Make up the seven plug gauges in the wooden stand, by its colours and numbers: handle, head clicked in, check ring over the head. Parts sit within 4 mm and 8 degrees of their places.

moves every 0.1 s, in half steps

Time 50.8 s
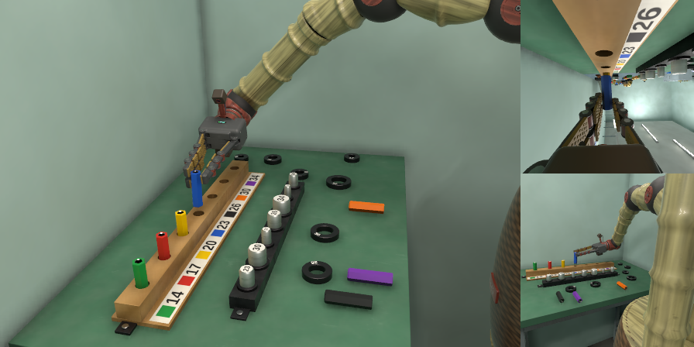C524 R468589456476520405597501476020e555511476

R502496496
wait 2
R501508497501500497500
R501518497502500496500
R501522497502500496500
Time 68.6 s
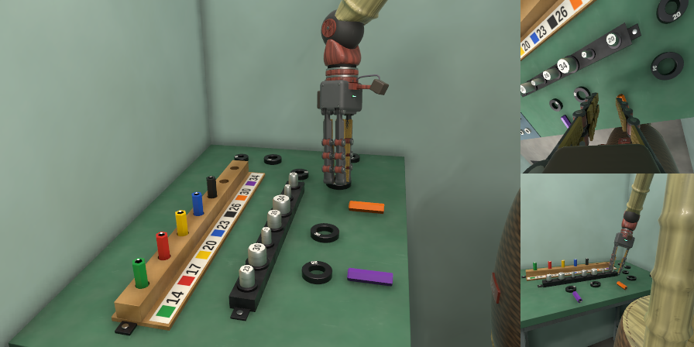C524 R539596468497596472556525579035e599452449

R558500493529476515500
R557498491529476515500
R557498491528476514500
R557500491527476515500
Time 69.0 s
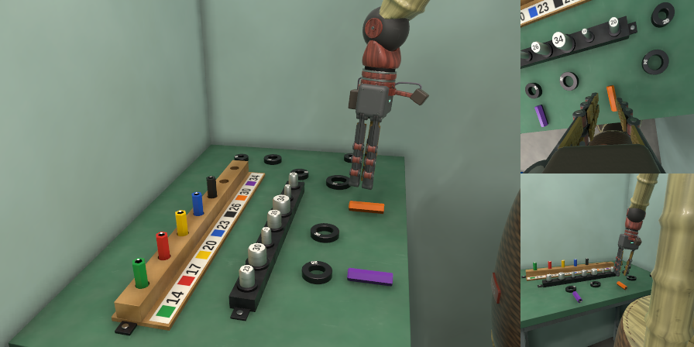C524 R550597466489599491539513591035e612446438

R553504493527478515500
R543514494523482512500
R528522496516488507500
R512518500506494503500
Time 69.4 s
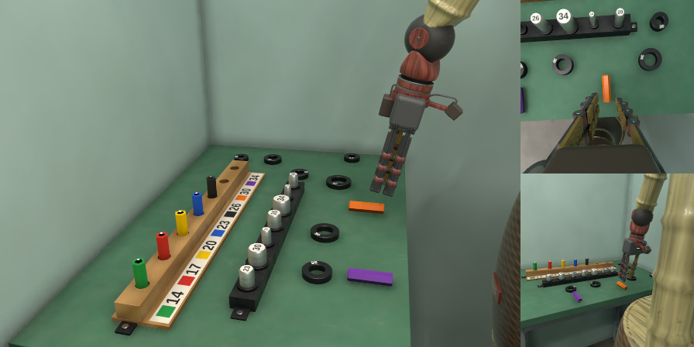C524 R559600465480598505526501597035e620445433

R504508502
hold
R504498500500500500500
hold
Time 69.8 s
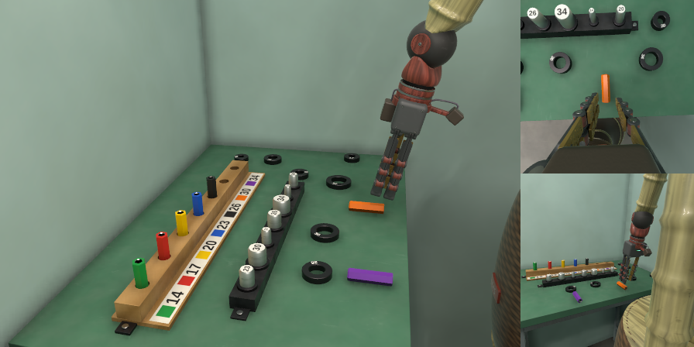C524 R559601465480598505525500597035e620445433

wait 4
R501498502
hold
hold
hold
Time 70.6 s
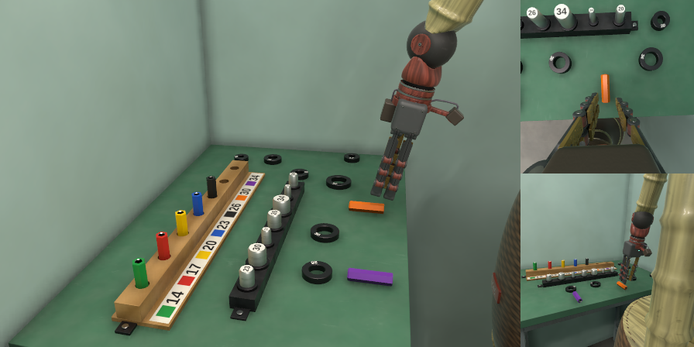C524 R559602465480598505525500597035e620445433

R500514500
R495530498
R495536498
R493528499501500502479
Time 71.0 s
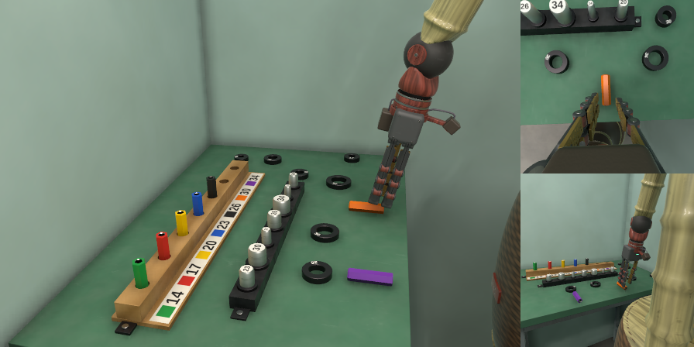C524 R558607465480598505525500597035e615448436

R497524499
R498520501
R499512503
R501504502
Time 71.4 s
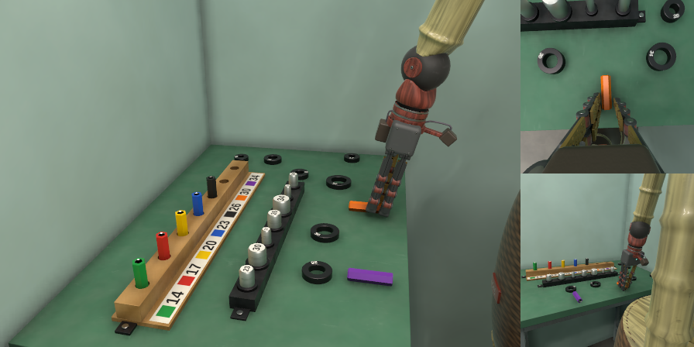C524 R557612465480598505525500597024e612451437

hold
hold
hold
R502498499500500500493
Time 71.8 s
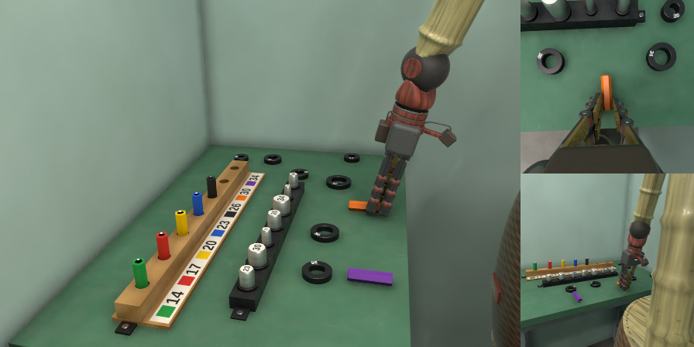C524 R557612466480598505525500597020e612451437

R502498499500500500504
hold
hold
R498464501497502499500
R494432501493506499500
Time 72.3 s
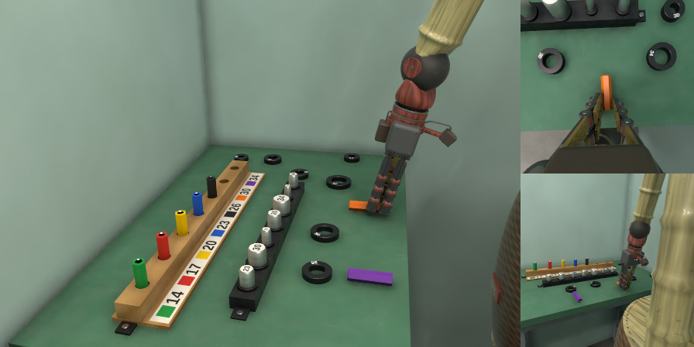C524 R557610465480598505525500597020e613450437

R482418505487514501500
R473432509478522501500
R463452512472526500500
R461474513469528499500
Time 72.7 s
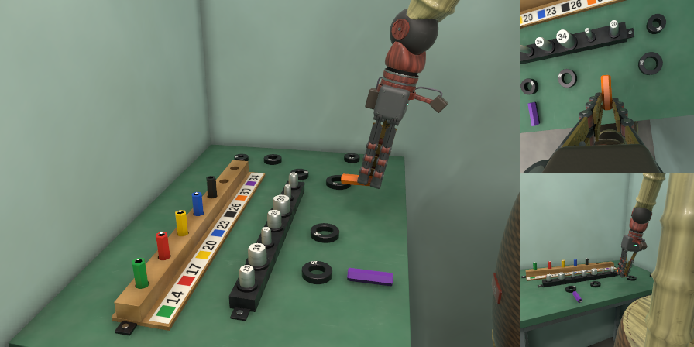C524 R551596467480598494538513591020e617445436

R463488512470528501500
R466490513471528502500
R466488510471528502500
R466488510470526501500
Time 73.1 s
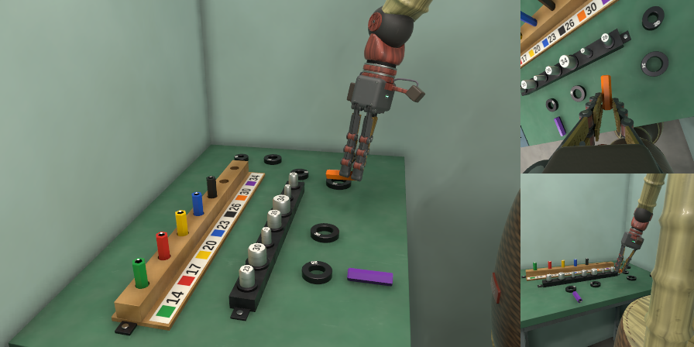C524 R543594469477595478555531577020e612448443

R465490511472526500500
R465490511472528500500
R464490509471528502500
R464488509471528502500
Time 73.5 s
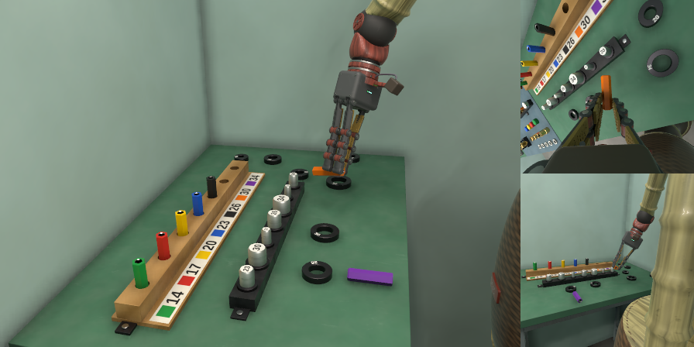C524 R536593471472589464569544557020e607452451

R465488511473528501500
R465488511472528500500
R465490508470528501500
R464490509471528502500
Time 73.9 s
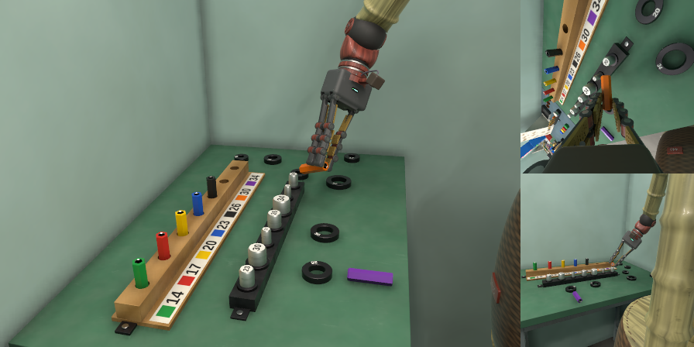C524 R528591474464581453578553532020e602456458

R465490511473528501500
R465488511473528501500
R464488509473528501500
R464488509471528502500
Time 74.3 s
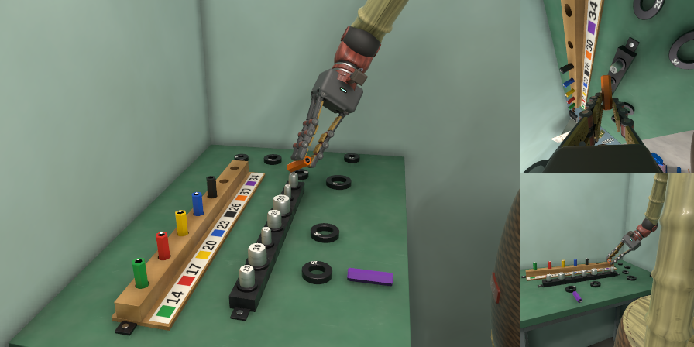C524 R520589476454571446582557505020e599461465

R464490509470528501500
R464488509470528501500
R464488509473528501500
R465488511473528501500
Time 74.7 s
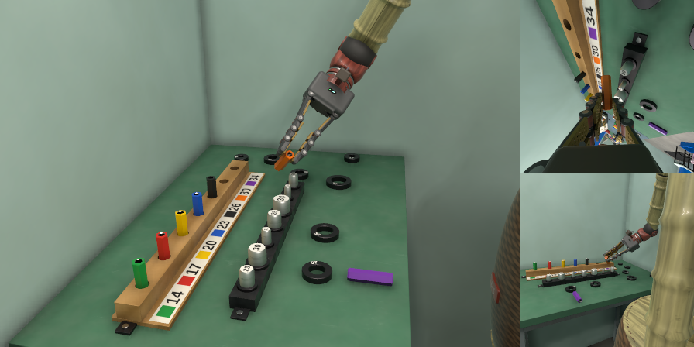C524 R512587479443559443580555477020e597465470

R465488511472528500500
R465488511470528501500
R464488509471528502500
R464490509473528501500
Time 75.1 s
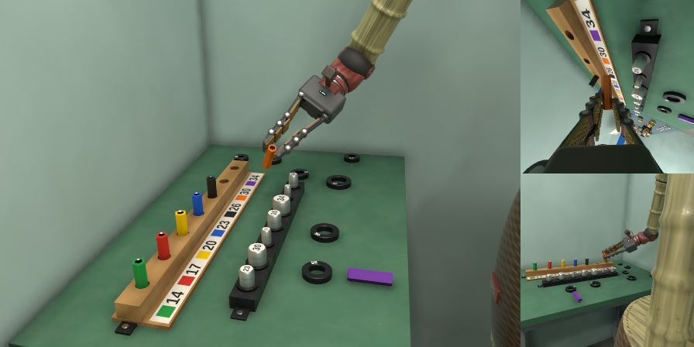C524 R504586481432547444573548451020e594469473

R464488509472528500500
R465486511472528500500
R465488511473528501500
R465490511473528501500
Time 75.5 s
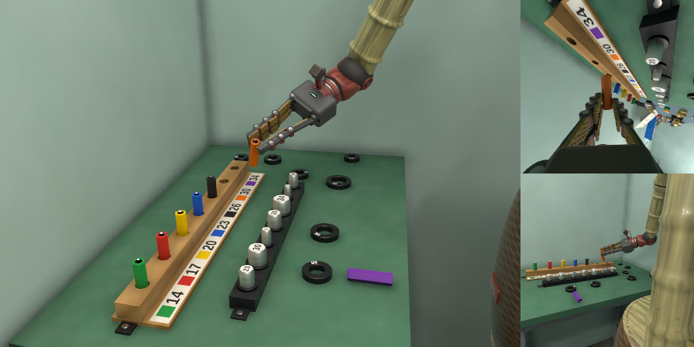C524 R496584484421537450561536429020e592472474

R464490509470528501500
R464488509470528501500
R464488509473528501500
R465490511473528501500
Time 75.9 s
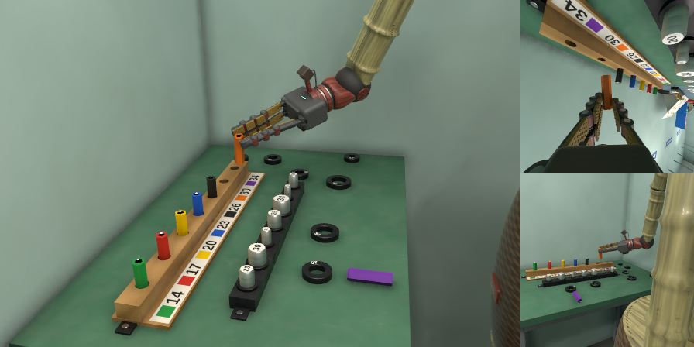C524 R489582486414529459548521415020e589475474

R465496511472528500500
R466504510472526500500
R476522507479520500500
R488536502489514501500
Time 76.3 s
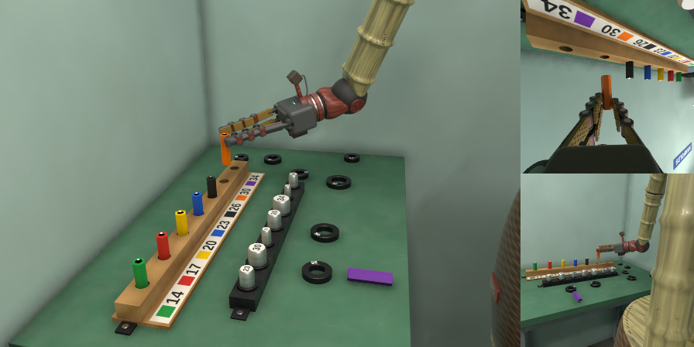C524 R481584489407522471530502405020e585478473

R496530500496506500500
R499514498
hold
R502500496
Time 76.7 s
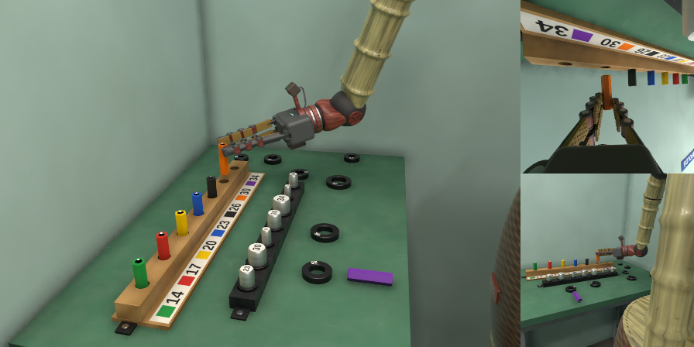C524 R480589489406521474527500404020e582482475

hold
hold
hold
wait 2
R502494496
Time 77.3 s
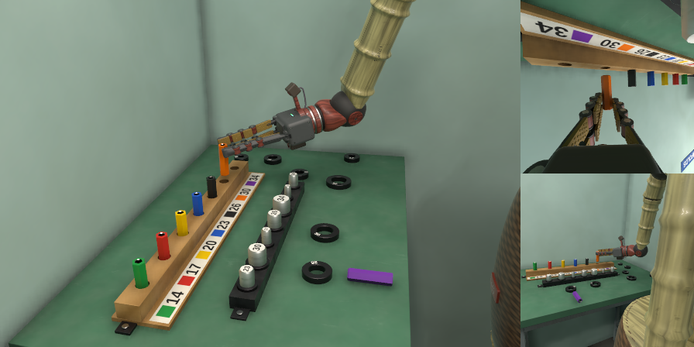C524 R480589489406521473527500404020e582482475

hold
hold
hold
R498508497497502499500
R496518498496502498500
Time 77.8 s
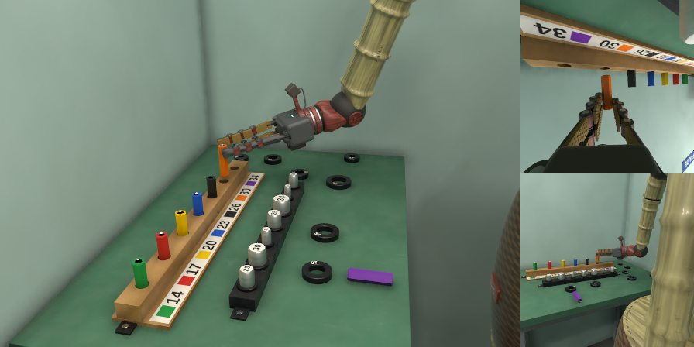C524 R480590489406522474526499404020e582482475

R496522498
R499518498
R501520497
R502522496
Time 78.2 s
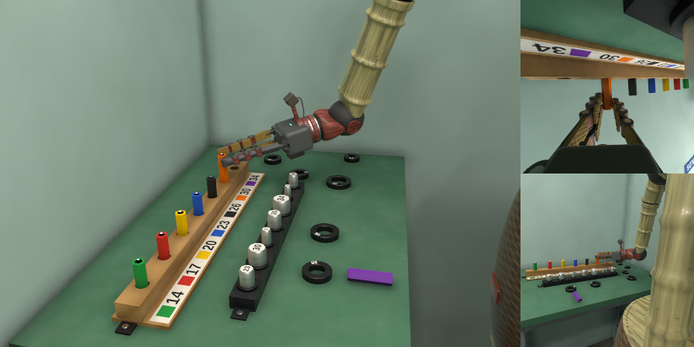C524 R479595489406522474526498404020e580486476

R501526497
R501526497
R501516497
hold
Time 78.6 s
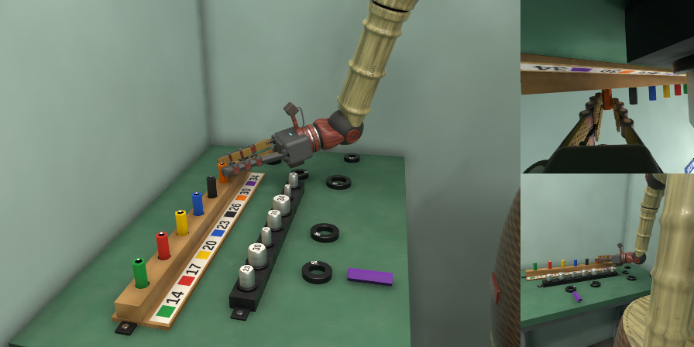C524 R479600489406522474526498404020e578490477

R502496496
hold
R502496496500500500510
R501496497500500500508
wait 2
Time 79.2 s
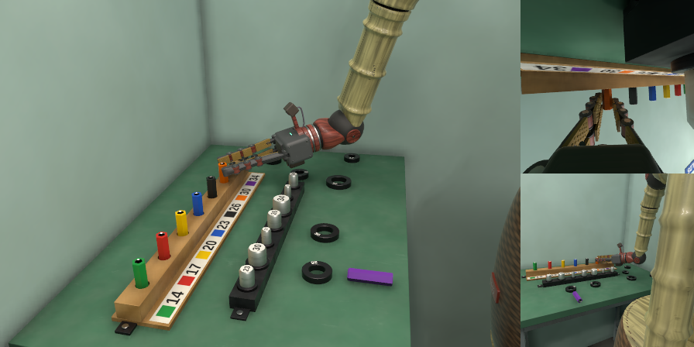C524 R479600489406522474526498403022e578490477

hold
hold
hold
hold
R517468502
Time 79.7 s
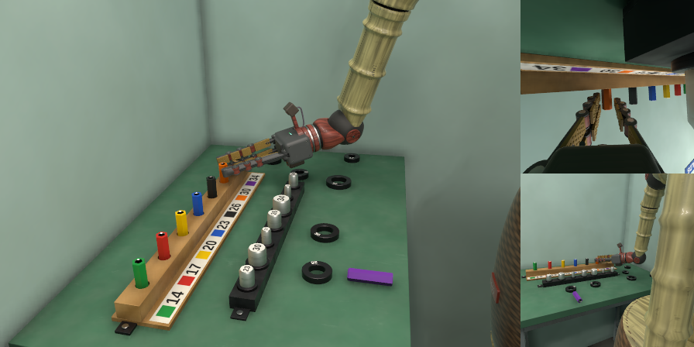C524 R480600489406522474526498403028e578490477

R531444501503496501507
R538444486512488500500
R535470464522478499500
R532490454528472500500
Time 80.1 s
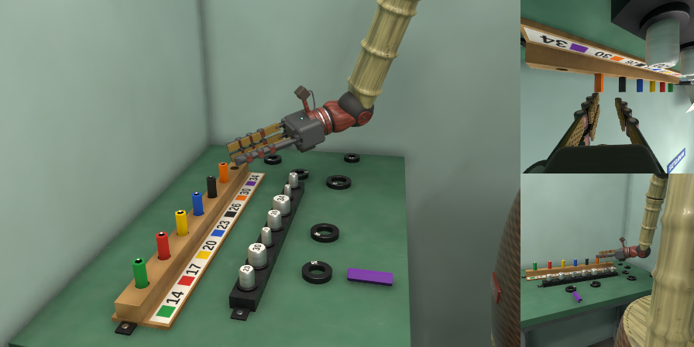C524 R487591485409525467536508407035e584481475

R532498454529470502500
R534500455528470500500
R534498455530472499500
R533498453530472499500
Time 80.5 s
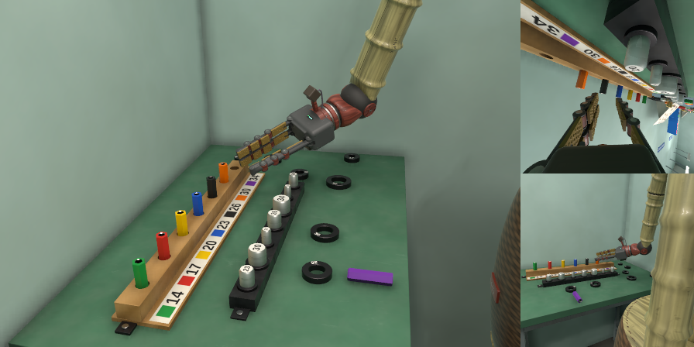C524 R493592476417533456553527420035e587478473

R533500453528472500500
R533500453528470500500
R534500455528470500500
R533500456530472499500
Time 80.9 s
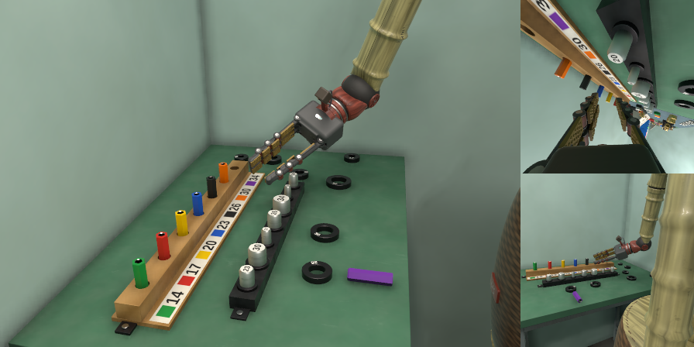C524 R500593467426542447567541439035e589473469

R533500456530472499500
R533500453528470500500
R534500455528470500500
R533500456528472500500
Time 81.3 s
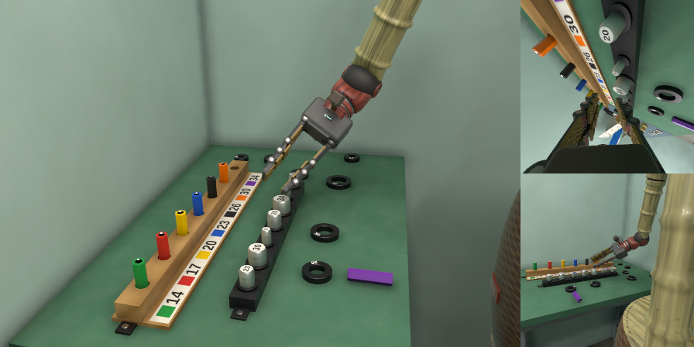C524 R507594458437553443577552463035e592468464

R534500455529472498500
R534500455529472498500
R533498456528472500500
R534500458528472500500
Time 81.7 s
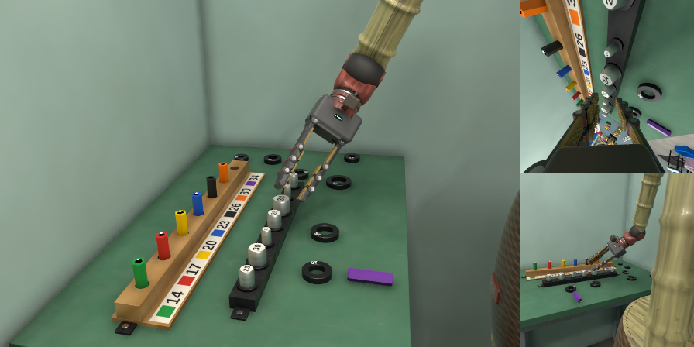C524 R514594449448565444582557490035e595462456

R535500457528472500500
R534500458528472500500
R533500456528472500500
R533500456530472499500
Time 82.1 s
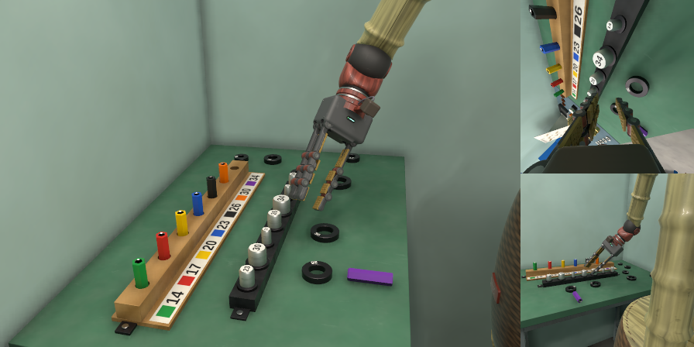C524 R521595441459576450581556518035e598456447

R534500458529472498500
R535500460527472499500
R535500460528472500500
R534500458528472500500
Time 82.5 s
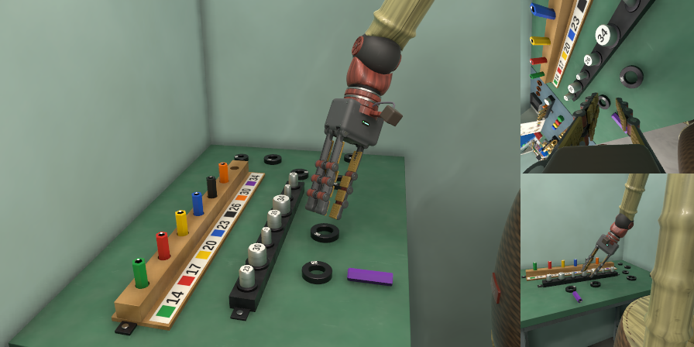C524 R528596432468585459574549545035e603451438

R534498458528472500500
R532500459528472500500
R533500461528472500500
R535500460527472499500
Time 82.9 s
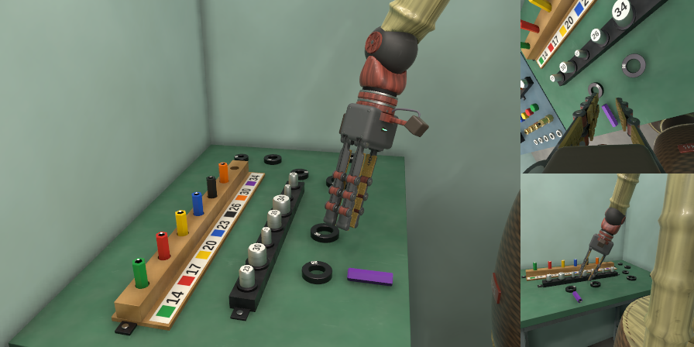C524 R534596424475592472563538568035e608447429

R535498460527472499500
R534498458528472500500
R535500460528472500500
R535500460528472500500
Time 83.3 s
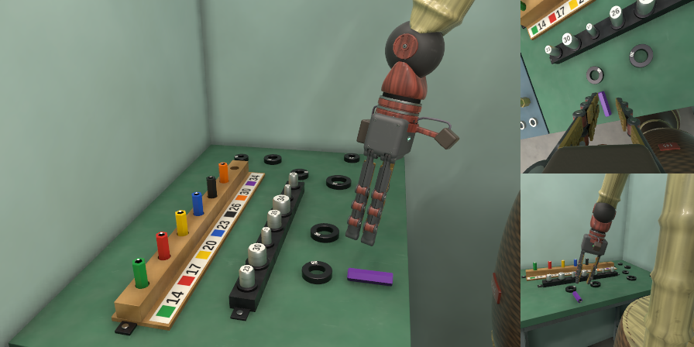C524 R541597415479597487548522585035e612443421

R533500461527472499500
R532502459525474500500
R529504463523476501500
R524510470521478500500
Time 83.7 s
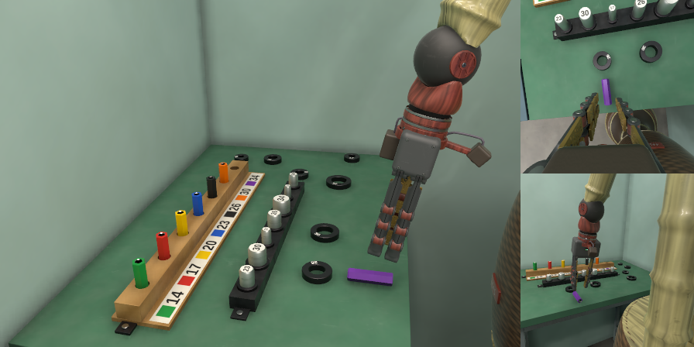C524 R547598407480598501531505595035e613440415

R516520479516484500500
R508520491509492500500
hold
hold
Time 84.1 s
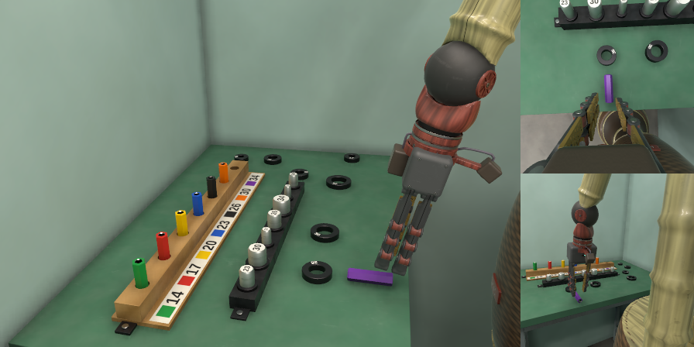C524 R548601405480598506526499597035e611442411

R503498501
R503498501
hold
hold
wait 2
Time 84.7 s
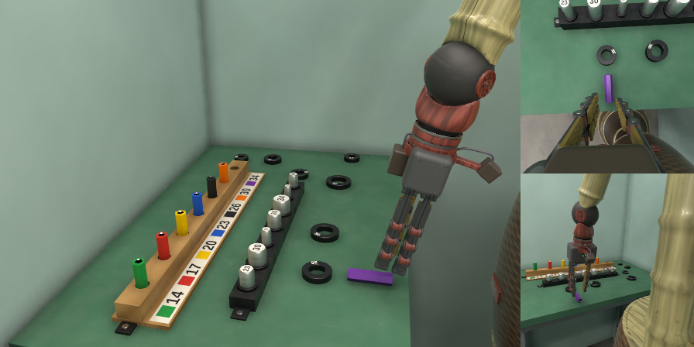C524 R548602405480598506526500597035e611442411

R503498505
hold
hold
hold
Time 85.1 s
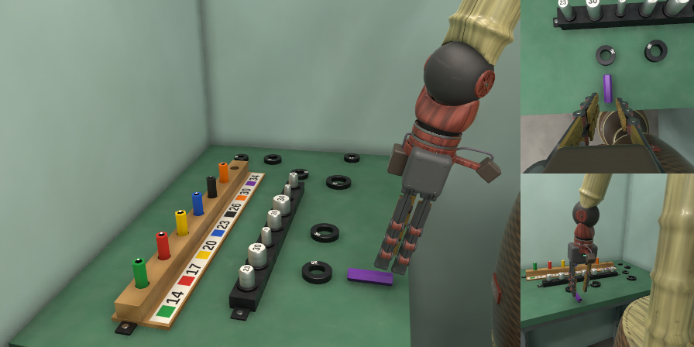C524 R548602406480598506526500597035e611442412

R500514504500498500500
R500528509
R499534510
R497528506499500503479
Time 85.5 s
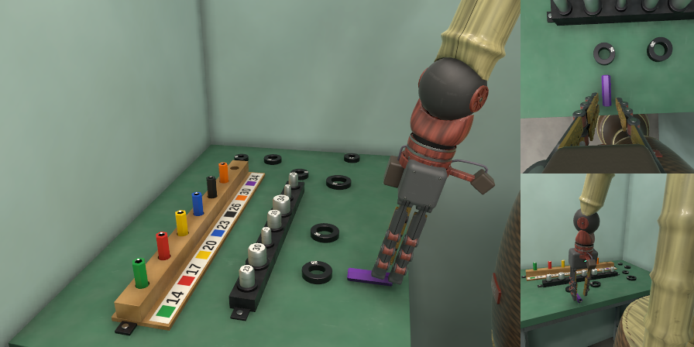C524 R547608407480598506525500597035e606445411

R498526505
R499522503
R499512503
hold
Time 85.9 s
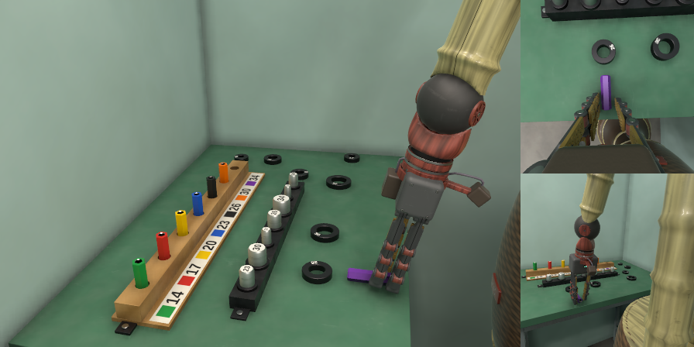C524 R547612407479598505525500597029e604449411

R501498502500500500500
hold
hold
hold
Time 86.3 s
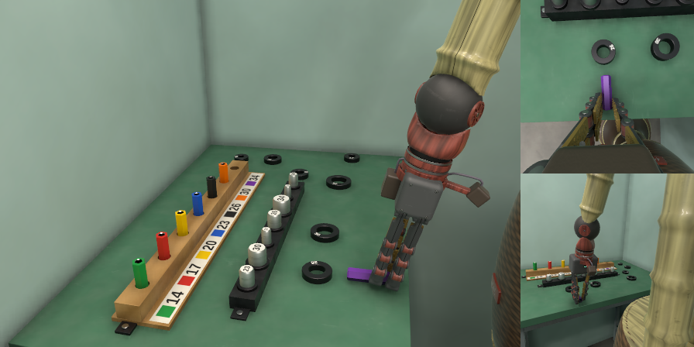C524 R547612407480598505525500597020e603449411

R500462504500500500493
R498430508497502499504
R492414518491510500500
R486420528486516499500
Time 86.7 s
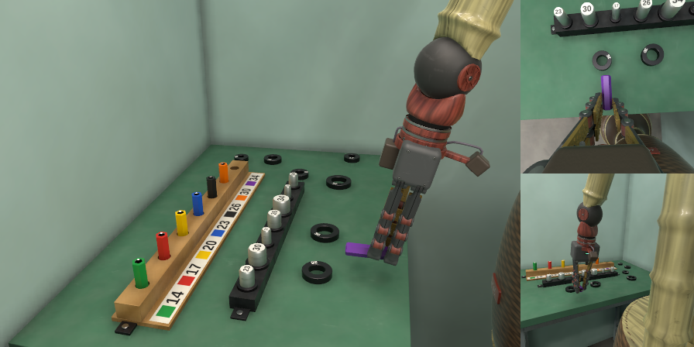C524 R546599409480598502529504596020e608441413

R481432539479520500500
R477450545475524500500
R473470550472526500500
R470482552472526500500
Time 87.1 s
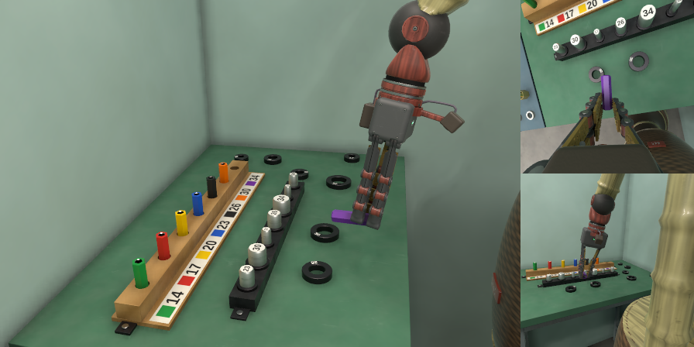C524 R540590418480597487545521587020e614437420

R471492551473528501500
R471494551473528501500
R473494550473528501500
R472494552472528500500
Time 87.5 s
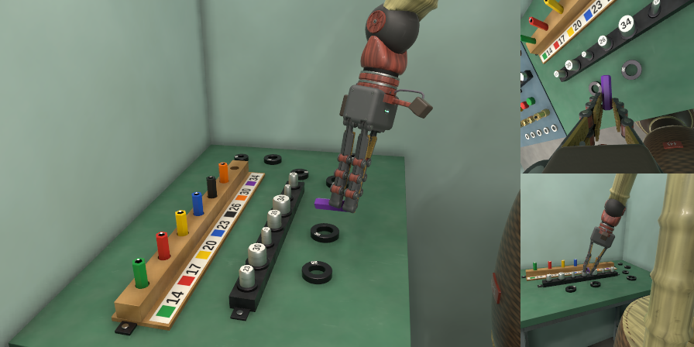C524 R534589428475593472560537571020e610440428

R474494552472528500500
R471494551473528501500
R473496550473528501500
R473494550470528501500
